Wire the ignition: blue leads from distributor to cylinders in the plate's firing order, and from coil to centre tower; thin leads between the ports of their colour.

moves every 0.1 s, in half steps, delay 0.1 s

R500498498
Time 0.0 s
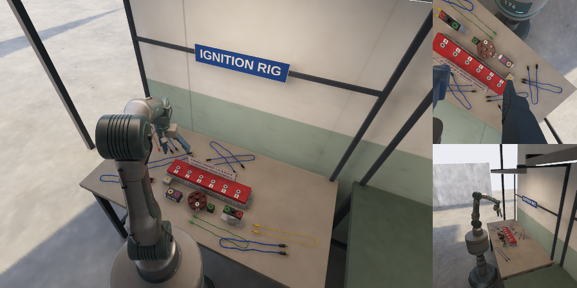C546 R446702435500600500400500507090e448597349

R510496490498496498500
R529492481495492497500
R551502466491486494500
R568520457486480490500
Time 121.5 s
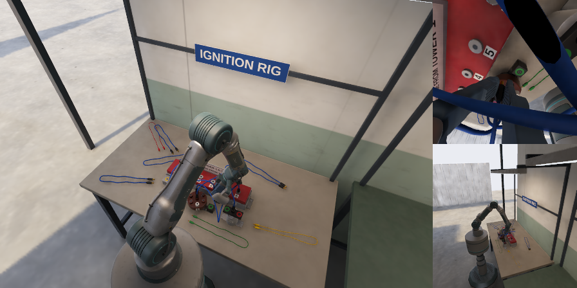C546 R501766421459591506482498402012e496624383

R494528499501498504500
R484528501
R470516503
R456506506
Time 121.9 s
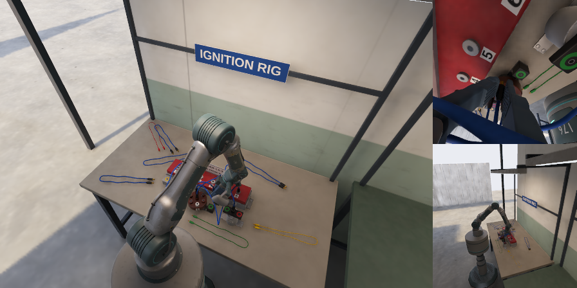C546 R499771421457590506482498402012e498628385

R449500509
R443498510
R443496510
R454498506
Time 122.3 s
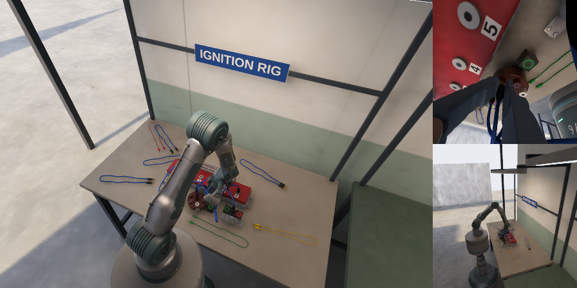C546 R489772423458591506482498402012e494627388

R474498505
R500498498
R515498493
R515498493
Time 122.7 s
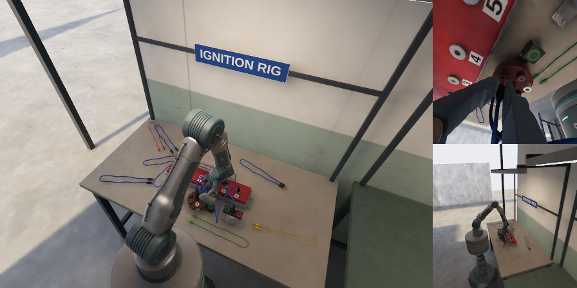C546 R486772424457590506483498402012e491626390

R506500497
R498502500
R498504498
R498504498
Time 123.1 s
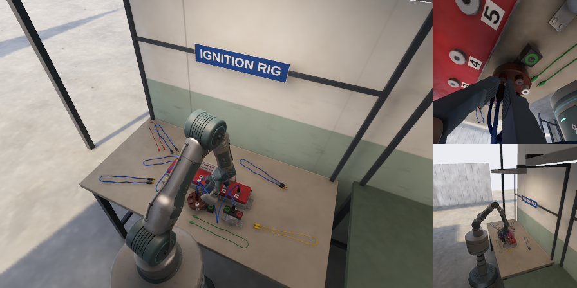C546 R487772424457590506483498402012e492627389

R499502496
R498502498
R498502500
R496504501
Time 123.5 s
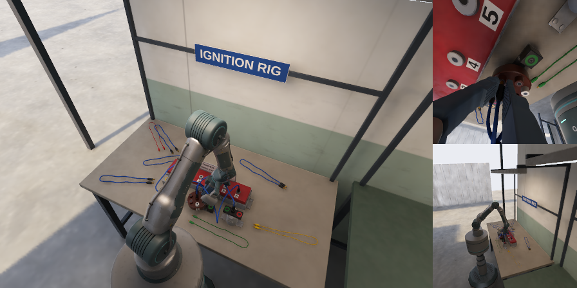C546 R487773423457590506482498402012e493627390

hold
R496506501
R496508501
hold
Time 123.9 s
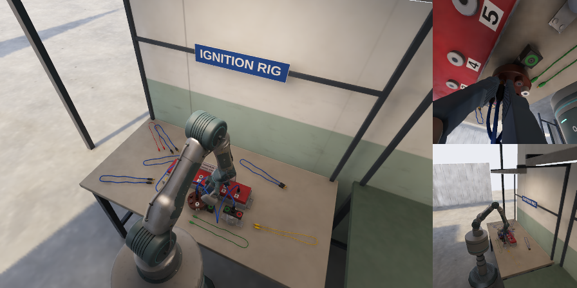C546 R487773423457590506483498402012e493628390

hold
R496508499
R498510498
hold
R500510500
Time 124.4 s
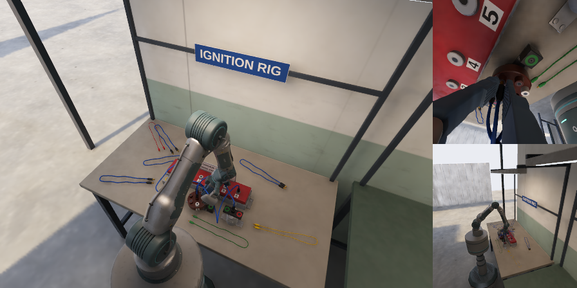C546 R487773423457590506483498402012e493628390

R500510502
R499510504
hold
R497510505
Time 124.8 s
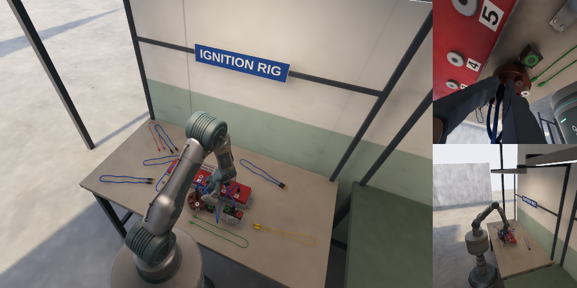C546 R487773423456590506483498402012e493628390

R494510503
R494510501
R496510501
hold
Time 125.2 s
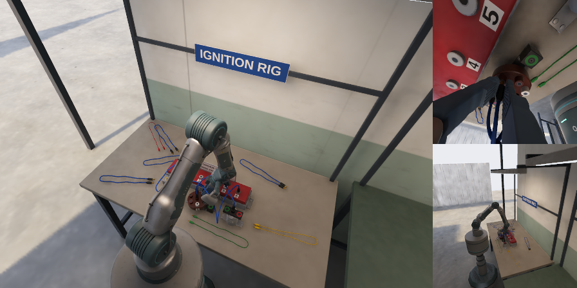C546 R487773423457590506483498402012e493628390

hold
R498500500
R496494499
R493492497
R491494497
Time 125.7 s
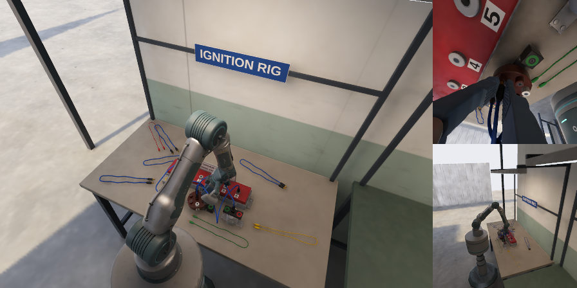C546 R487773424457590506483498402012e492627390

R496500499
R498504498
R497504496
R497502496
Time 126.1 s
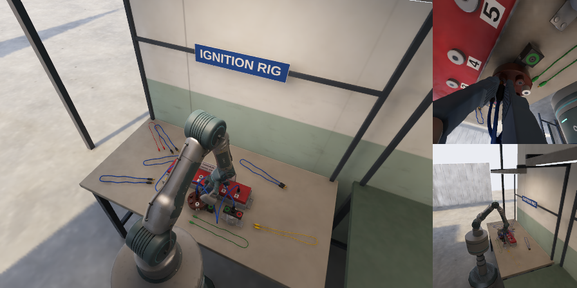C546 R486773424457590506482498402012e492627390

R498502498
R498504498
R496506499
R494506499
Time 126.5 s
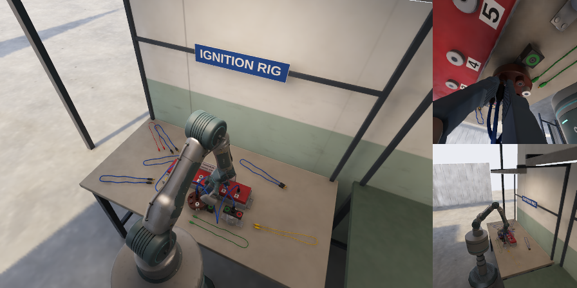C546 R487774424457590506482498402012e492628390

R494504499
R495504497
R495506497
hold
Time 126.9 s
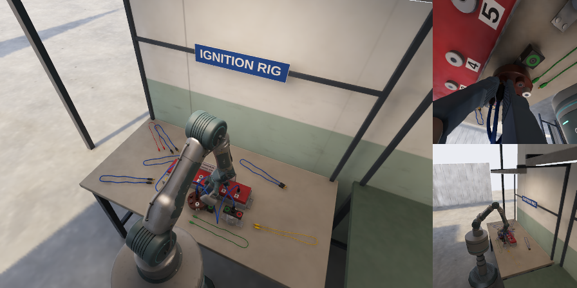C546 R487774424458590506482499402012e492628391

hold
hold
hold
R499504496497500484500
R503506495494500469500
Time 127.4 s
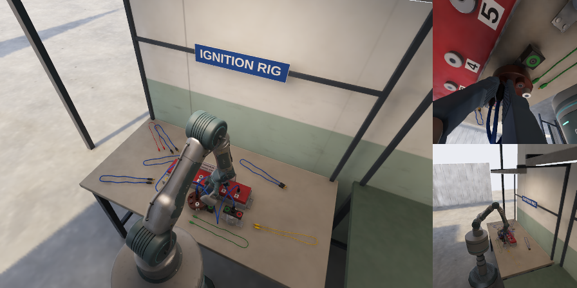C546 R487775424458590506482499402012e493628391

R505508495491500461500
R507510495491500463500
R506514497495500474500
R502522498
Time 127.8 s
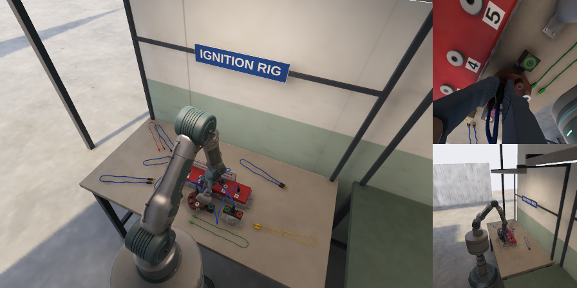C546 R487775424478598502482498402012e484624392

R502524498
R502522498
R502522498
hold
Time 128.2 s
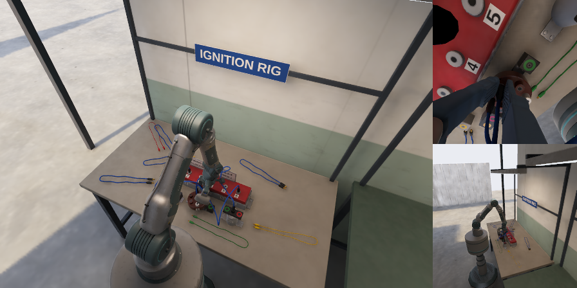C546 R487776424483598502482499402012e482624393

hold
hold
hold
R499510496
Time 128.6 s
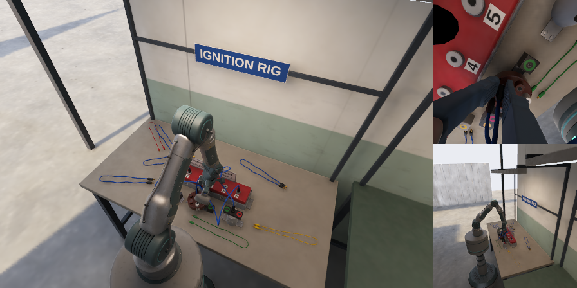C546 R487776424483598502482499402012e482624393

R497500496499500496510
R497498496500500498507
R497498496500500498500
hold
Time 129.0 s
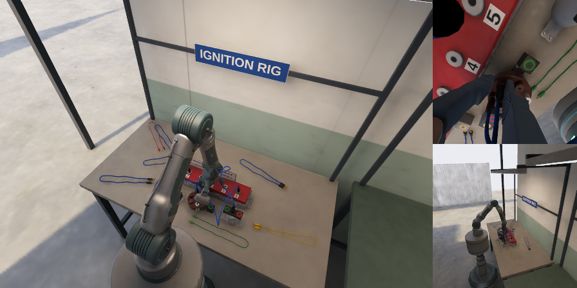C546 R487776424483599502482498402022e482624393

R497496496
R495490495496500491500
R495482495493498483500
R493480497492498479500
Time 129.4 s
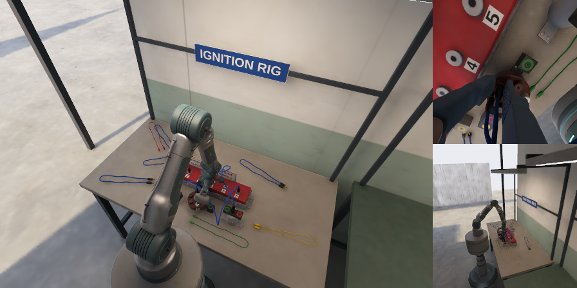C546 R487775423487599500482497402019e481623393

R496482499492500479500
R496490501496500487500
R498496502
R500498502500500498500
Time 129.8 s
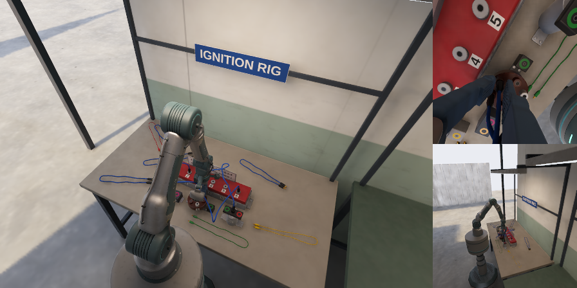C546 R486773423498600496482495402019e474620393

R500498500
hold
R498498498500500500480
hold
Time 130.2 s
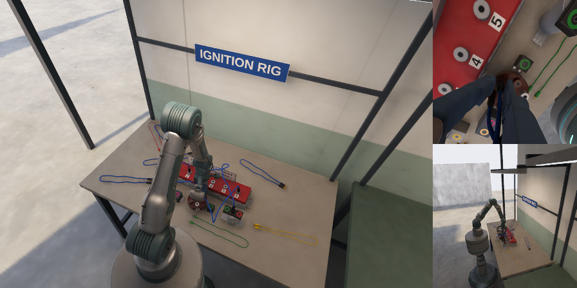C546 R486773423499600495482495402019e473621393

hold
hold
hold
hold
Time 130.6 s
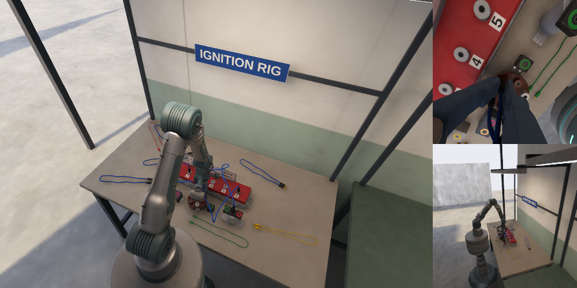C546 R487773424499600496482495402011e473621393

R498498498
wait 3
R498504498
R497512496
R497518496
R497524496
R497526496499500504500
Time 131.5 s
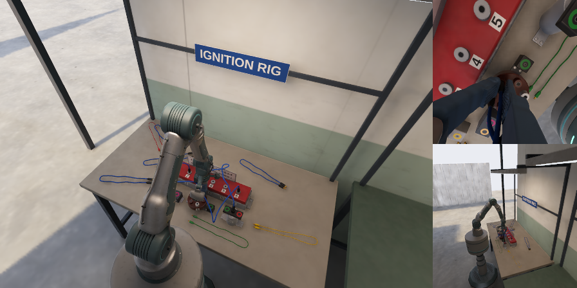C546 R487773424499600496482496402011e474621393

R497526496499500508500
R497526496494500503500
R497524496489500496500
R495524497490500490500
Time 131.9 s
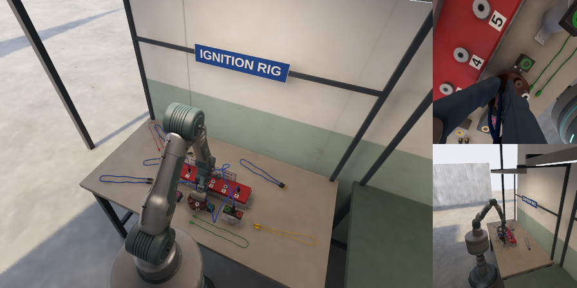C546 R487773424495600496482496402011e475621393

R495524497496500487500
R493524497502500489500
R493526495508500497500
R493526495507500503500
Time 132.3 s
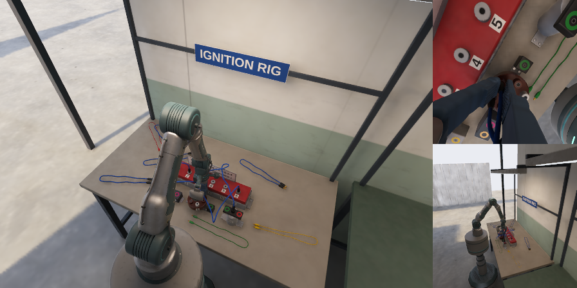C546 R487773424502600495482495402011e472621394

R495526495505500507500
R495524495497498507500
R495524497492498501500
R495524497492500499500
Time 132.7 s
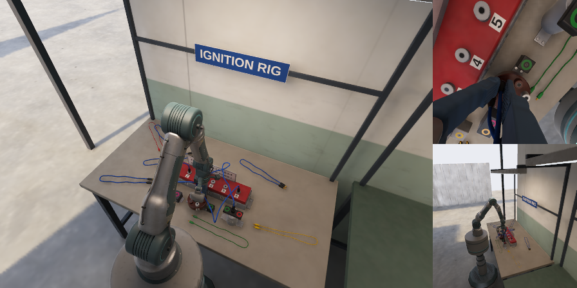C546 R487773424498600499482499402011e474621392

R495524497494500499500
hold
hold
hold
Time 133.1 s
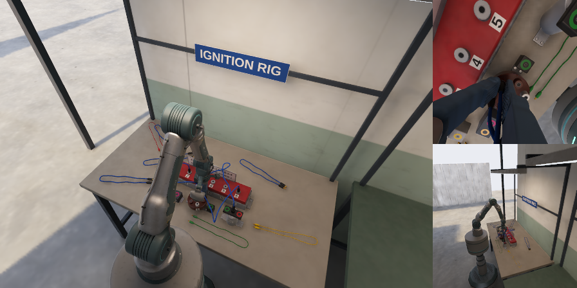C546 R487773424499600497482496402011e474621393

R495516497
R495508497
R497502496
R497494496
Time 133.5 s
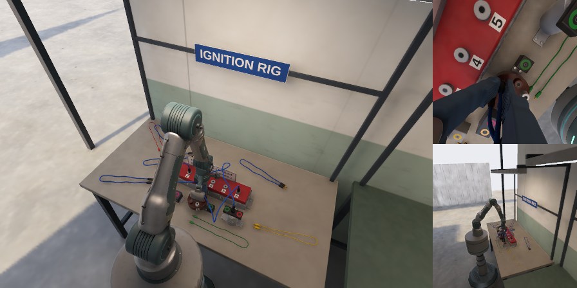C546 R487773424499600496482496402011e474621393

hold
hold
hold
hold
R498498498500500500510
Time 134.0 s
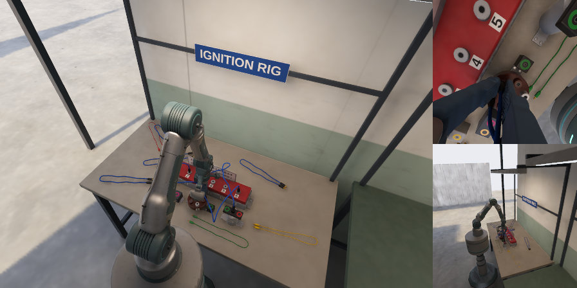C546 R487773424499600495482495402011e473621393

R498498498500500500509
hold
hold
R498496498
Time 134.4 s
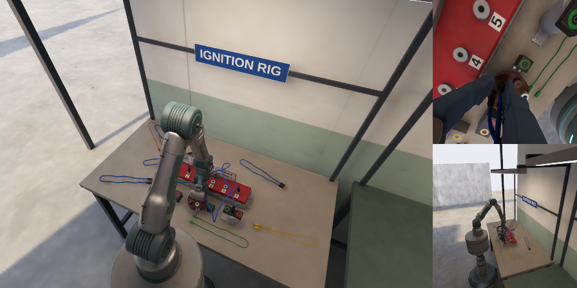C546 R487773423499600495482495402021e474621393

R499490496
R499480496
R501466496
R503456495
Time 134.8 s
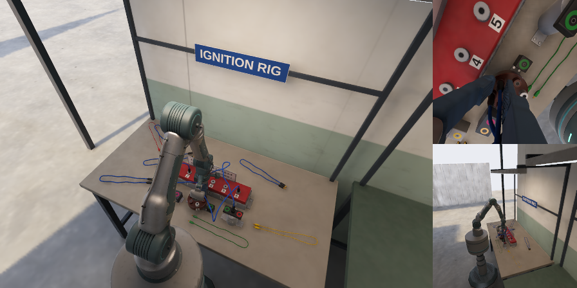C546 R487771423499600495482495402020e473620392

R503444495
R501434496500500498500
R500420498499500494500
R500408498498498490500
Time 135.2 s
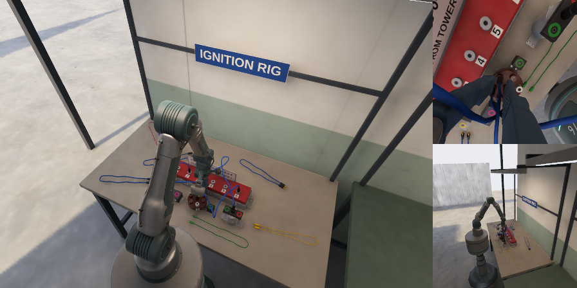C546 R488761423499600495482495402020e470613383

R500400498497498484500
R502400500498496480500
R502410500496496480500
R504422499497498482500
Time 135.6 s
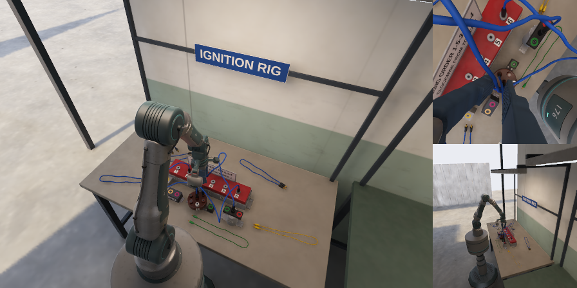C546 R488741423509599494483496401020e462604369

R502452500498500488500
hold
hold
hold
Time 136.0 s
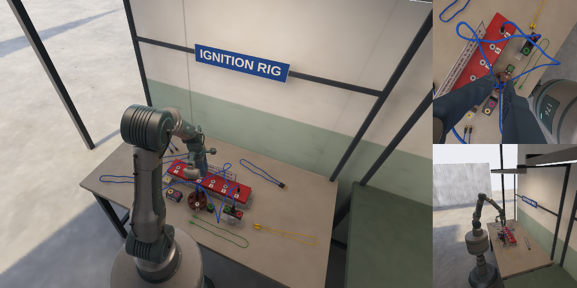C546 R488730423518598493484496401020e458601362

hold
R499498496
R499498496
R499498496
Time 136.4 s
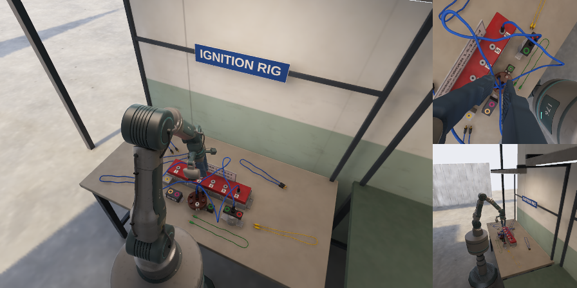C546 R488731423518598493484496401020e458601363

hold
hold
R500498498
hold
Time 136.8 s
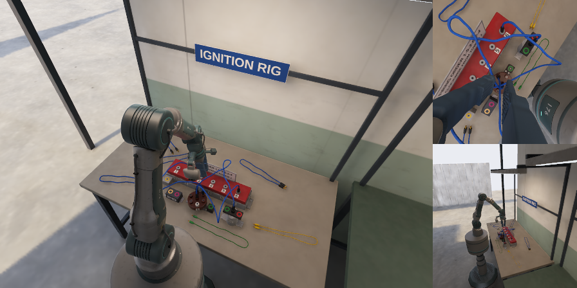C546 R489731423518598493484496401020e458601362

B500502500
B502510500
B504524500
B506538500
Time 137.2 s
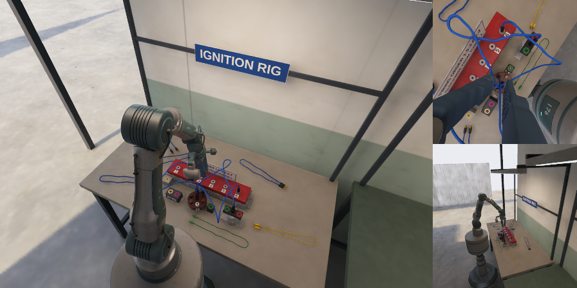C546 R488731423518598493484496401020e456601363

B507550499
B508558499
B509563499
B509563500
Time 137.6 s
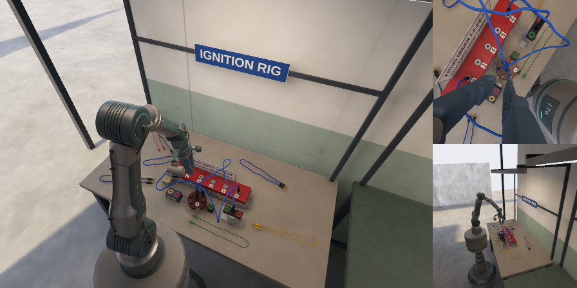C546 R469731427518598493484496401020e437601367

B509561500
B508554500
B506545500
B504532500
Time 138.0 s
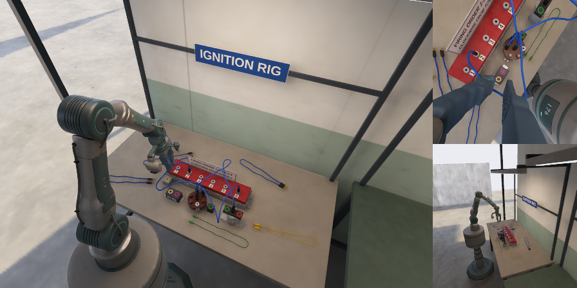C546 R444731433518598493483496401020e413601372

B503518500
hold
hold
hold
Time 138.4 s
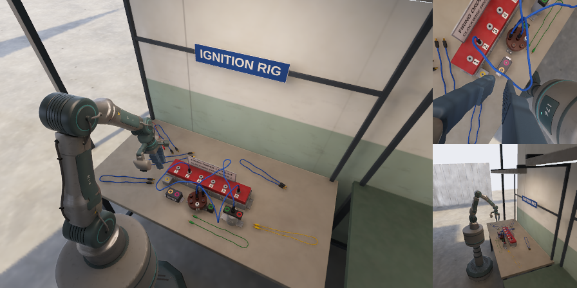C546 R435731434518598493483496401020e404601374

hold
hold
hold
hold
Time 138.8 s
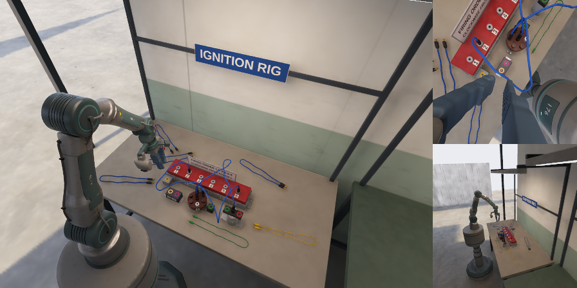C546 R435731434518598493483496401020e404601374

R507482519498498488500
R518472544498496476500
R525490573497494470500
R530518588496494468500
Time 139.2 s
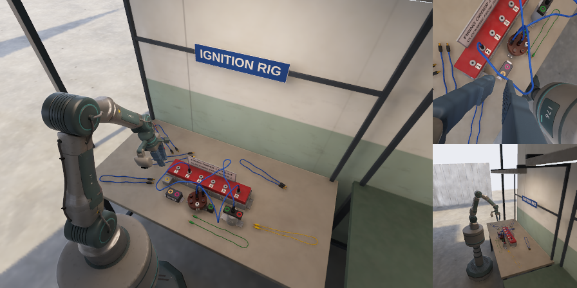C546 R437728439526596492485496401020e403601376

R534534598494494469500
R534534598496494468500
R535534595496494468500
R535534595498494468500
